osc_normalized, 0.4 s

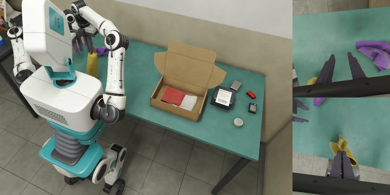R 397 110 265, 0 0 -100, 8 -100 0, 3. L 494 296 128, 0 0 -100, 100 7 0, 39. Base. Camera -360 -579 1018, 58 25 -77, 40 -91 1

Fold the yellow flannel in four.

[0.007, -0.104, -0.100, 0.000, 0.000, 0.000, 1.00, 0.000, 0.000, 0.000, 0.000, 0.000, 0.000, 0.40, 0.000, 0.000, 0.000]
